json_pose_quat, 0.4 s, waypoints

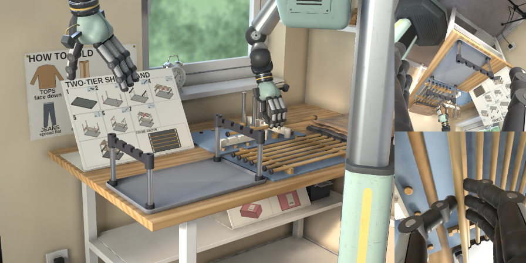R 219 -478 94, -28 22 -94, -74 57 35, 5, tips 0 -12 144, 23 11 146, 0 12 146, -23 12 146. L 461 361 405, -4 -26 -97, 99 -14 0, 126, tips 0 76 145, 23 -74 147, 0 -74 147, -23 -74 147. Base. Camera -114 1518 666, 28 -92 -29, -96 -29 1
{"right": {"position": [0.219, -0.478, 0.094], "rotation": [0.078, 0.432, -0.884, -0.162], "gripper": 0.005, "thumb": [0.000, -0.012, 0.144], "index": [0.023, 0.011, 0.146], "middle": [0.000, 0.012, 0.146], "ring": [-0.023, 0.012, 0.146]}, "left": {"position": [0.461, 0.361, 0.405], "rotation": [0.085, 0.750, 0.648, -0.101], "gripper": 0.126, "thumb": [0.000, 0.076, 0.145], "index": [0.023, -0.074, 0.147], "middle": [0.000, -0.074, 0.147], "ring": [-0.023, -0.074, 0.147]}, "base": [0.000, 0.000, 0.000]}

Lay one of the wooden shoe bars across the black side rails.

{"right": {"position": [0.220, -0.472, 0.192], "rotation": [0.072, 0.433, -0.886, -0.148], "gripper": 0.000, "thumb": [0.000, 0.018, 0.126], "index": [0.023, -0.005, 0.139], "middle": [0.000, -0.005, 0.139], "ring": [-0.023, -0.004, 0.139]}, "left": {"position": [0.460, 0.361, 0.405]}}
